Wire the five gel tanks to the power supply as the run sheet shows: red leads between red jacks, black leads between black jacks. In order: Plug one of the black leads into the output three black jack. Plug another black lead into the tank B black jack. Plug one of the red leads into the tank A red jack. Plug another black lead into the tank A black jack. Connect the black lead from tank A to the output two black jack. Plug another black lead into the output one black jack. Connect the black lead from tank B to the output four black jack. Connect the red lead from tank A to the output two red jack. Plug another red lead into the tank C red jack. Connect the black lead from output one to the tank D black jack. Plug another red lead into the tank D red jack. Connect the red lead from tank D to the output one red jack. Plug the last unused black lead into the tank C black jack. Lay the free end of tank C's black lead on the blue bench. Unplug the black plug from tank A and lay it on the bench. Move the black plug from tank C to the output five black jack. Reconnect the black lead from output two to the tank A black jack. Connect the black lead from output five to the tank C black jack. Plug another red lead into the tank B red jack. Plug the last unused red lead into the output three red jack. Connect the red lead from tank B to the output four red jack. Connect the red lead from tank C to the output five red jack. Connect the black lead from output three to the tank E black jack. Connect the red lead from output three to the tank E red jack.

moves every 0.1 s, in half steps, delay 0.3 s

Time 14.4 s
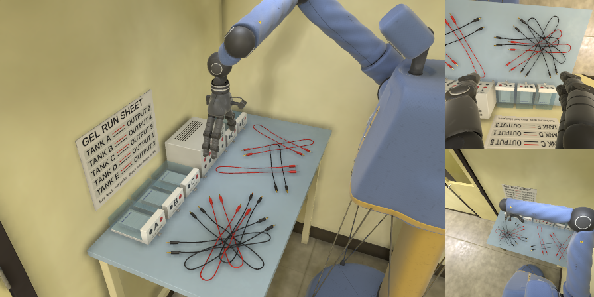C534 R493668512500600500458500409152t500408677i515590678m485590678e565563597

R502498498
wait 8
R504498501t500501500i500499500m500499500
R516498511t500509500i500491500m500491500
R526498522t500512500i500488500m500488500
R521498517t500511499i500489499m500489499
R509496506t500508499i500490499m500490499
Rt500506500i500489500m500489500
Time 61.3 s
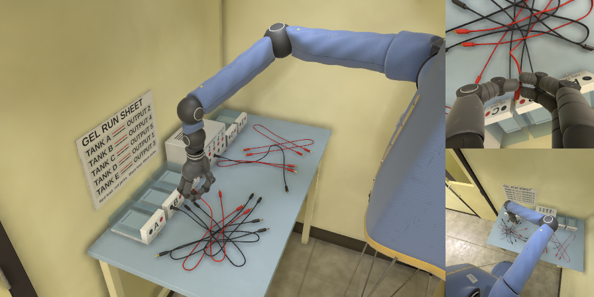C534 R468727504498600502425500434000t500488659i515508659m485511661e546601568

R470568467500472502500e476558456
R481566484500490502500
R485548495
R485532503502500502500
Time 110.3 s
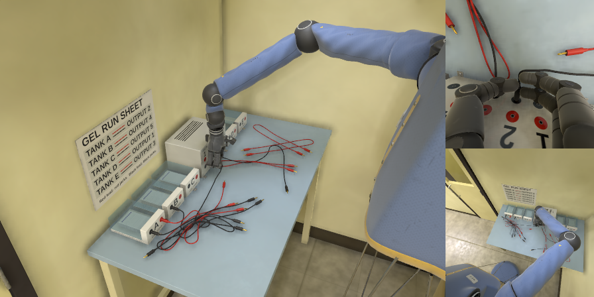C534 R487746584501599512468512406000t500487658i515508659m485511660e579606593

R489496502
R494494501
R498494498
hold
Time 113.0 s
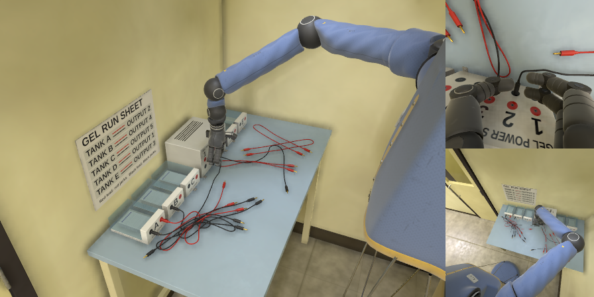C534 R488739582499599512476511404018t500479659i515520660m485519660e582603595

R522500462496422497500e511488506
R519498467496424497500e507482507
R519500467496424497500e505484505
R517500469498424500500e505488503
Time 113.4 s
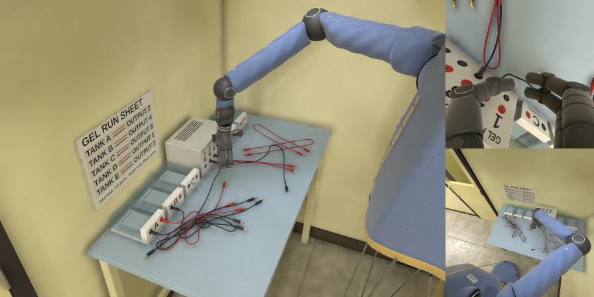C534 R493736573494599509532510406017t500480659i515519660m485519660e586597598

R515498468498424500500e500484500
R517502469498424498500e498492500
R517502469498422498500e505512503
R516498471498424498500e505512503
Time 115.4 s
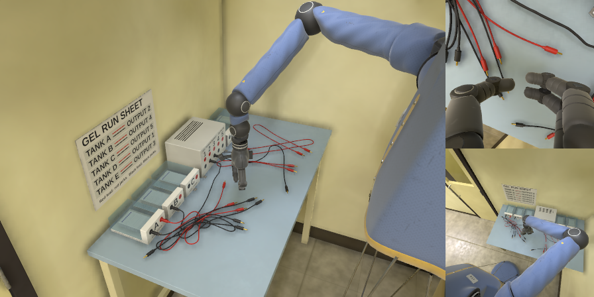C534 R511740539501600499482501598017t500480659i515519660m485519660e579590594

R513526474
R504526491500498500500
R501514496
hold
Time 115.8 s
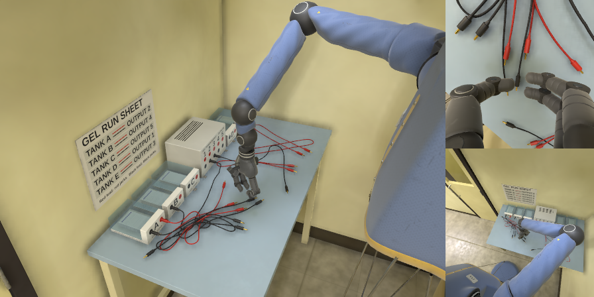C534 R517744529501600501451500587017t500480659i515519660m485519660e574589591

hold
hold
hold
hold
hold
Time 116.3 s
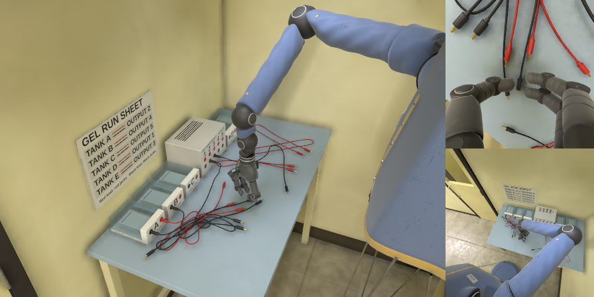C534 R517747529501600501451500587017t500480659i515519660m485519660e573592591

R500518498500506502500
R500538500500510502500
R502538500
R500528498
R501516496
hold
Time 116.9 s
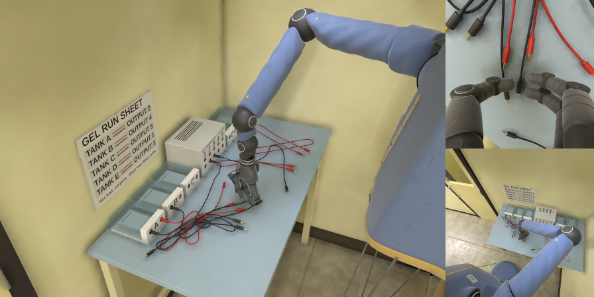C534 R517751529500600500454500589017t500480659i515519660m485519660e573596591

hold
hold
hold
hold
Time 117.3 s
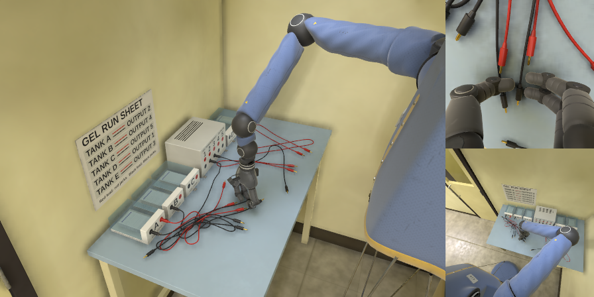C534 R516756529500600500455500589017t500480659i515519660m485519660e572599590

hold
R500496500
hold
hold
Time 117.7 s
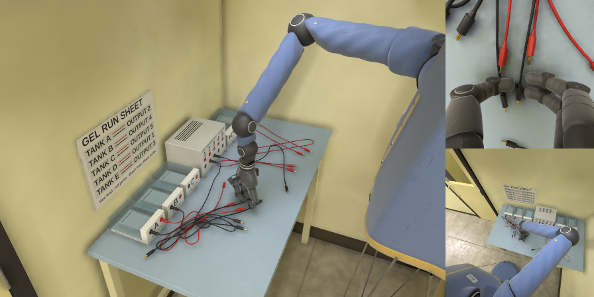C534 R517755529500600500455500589017t500480659i515519660m485519660e572599590

hold
Rt500505500i500495500m500495500
hold
Rt500505500i500495500m500495500
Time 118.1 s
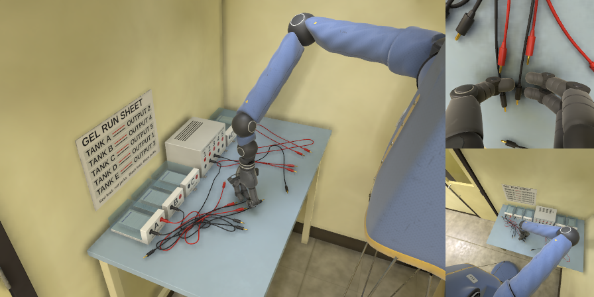C534 R516755529500600500455500589017t500480659i515519660m485519660e573599590

Rt500504500i500495500m500495500
Rt500503500i500495500m500495500
Rt500499500i500495500m500499500
Rt500498499i500495500m500501499
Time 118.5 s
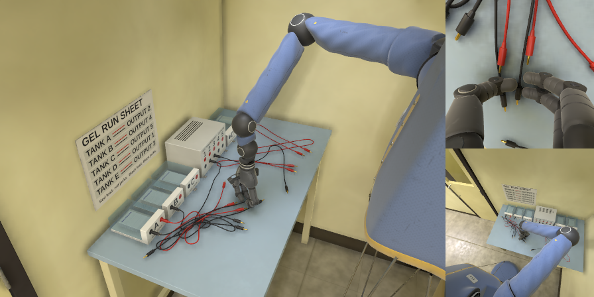C534 R516755529500600500455500589008t500485659i515515660m485515660e573599590

Ri500495499
Ri500494500
Rt500501500i500500499
Rt500503499i500499499m500498500
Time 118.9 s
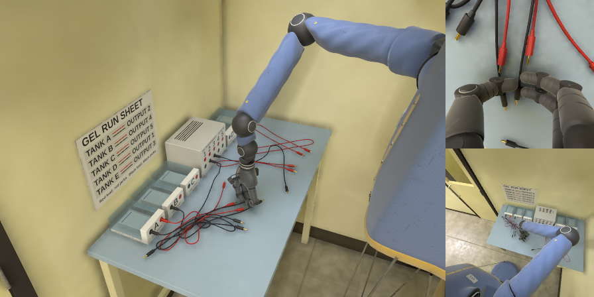C534 R516755529500600500455500589004t500485659i515509660m485513660e573599590

Rt500504498m500497499
R501490496t500503499
R501476496
R500462498
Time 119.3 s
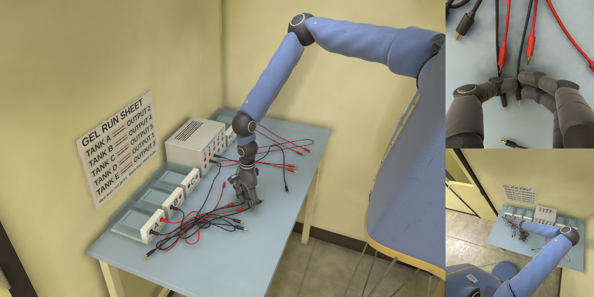C534 R516755529500600500455500589003t500485659i515506660m485514660e573599590

R500456498e509470508
R503464496t500502499i500498499e505474505
R501482496
hold
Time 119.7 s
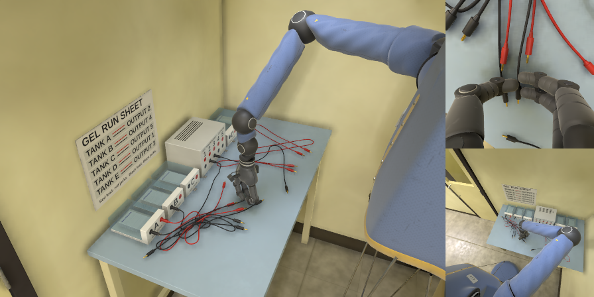C534 R516751529500600500455500589000t500486658i515506660m485512659e574596591

hold
hold
R500486502498522500500
R497478504498546500500
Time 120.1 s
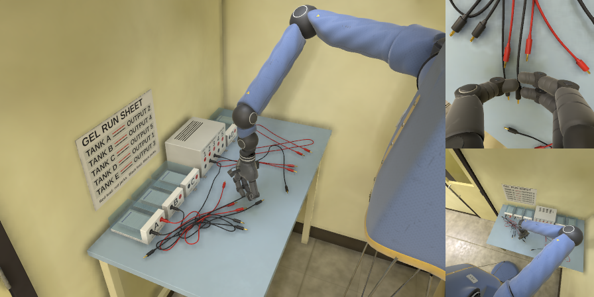C534 R517747529500600500455500589000t500487658i515506660m485512659e574592591

R497480504498560498500
R500484502498568498500t500503499i500498499m500497499
R498486500498572498500t500503498i500498499
R498488500498572498500t500504498i500498499m500496499e518516510
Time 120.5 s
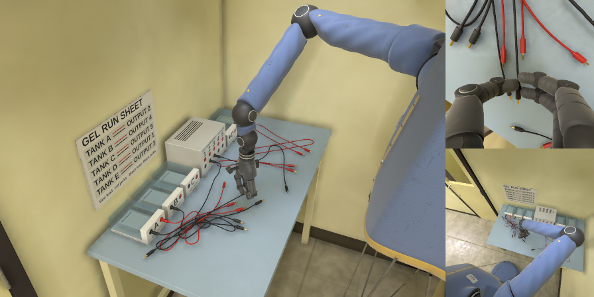C534 R516744530500600499471501596000t500487658i515506660m485512659e576592593

R500488502500572500500t500505498i500497499e518510510
R500488502500572500500t500505497m500495498
R500490500498572500500t500505497i500497499
R498488500498572502500
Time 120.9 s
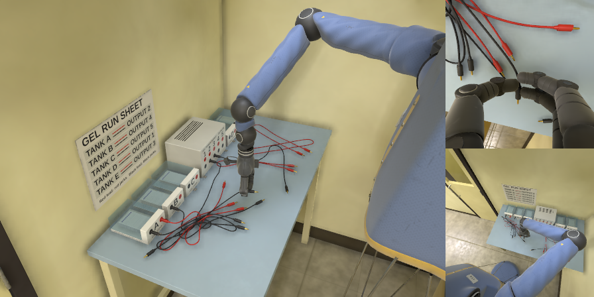C534 R516742530501600497525502597000t500487658i515505659m485512660e580596595

R500490500498572502500t500506497
R500490500498572500500m500495498e522514511
R500490500500572500500e520512510
R500490500500572502500e521516508
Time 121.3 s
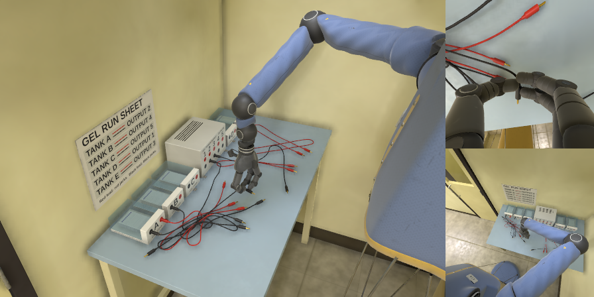C534 R515740531499600496573504569000t500487659i515503659m485512660e586599598

R498490500500572502500e519516508
R500490500500574502500e515516505
R500490500500574502500e515516505
R500490500500572502500e513514505
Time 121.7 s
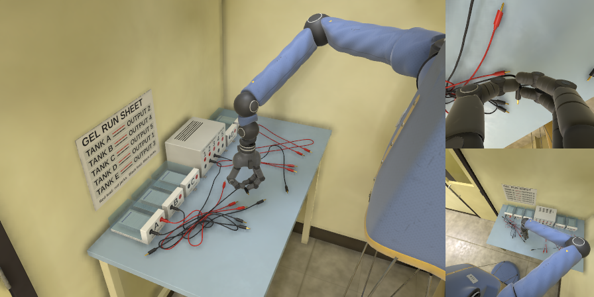C534 R515738532496600496598505519000t500488659i515502659m485512660e590602599

R500490500500572502500e508514502
R500490500502572502500e504512501
R498490500502572502500e498512498
R498488500502574502500e495508497
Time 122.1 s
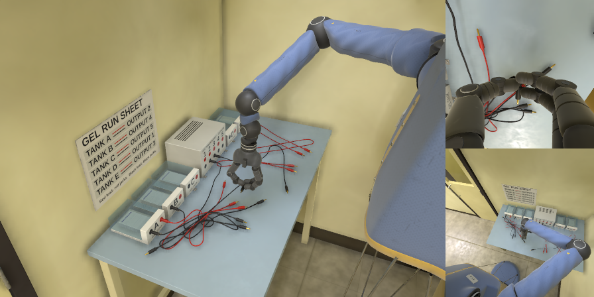C534 R514737532493600499593506463000t500488659i515502659m485512660e592605600

R498488500502574500500
R498490500502572500500
R498490500504572501500t500505497i500498499m500495498e483506492
R498490502502574500500i500497499m500497499e470478488
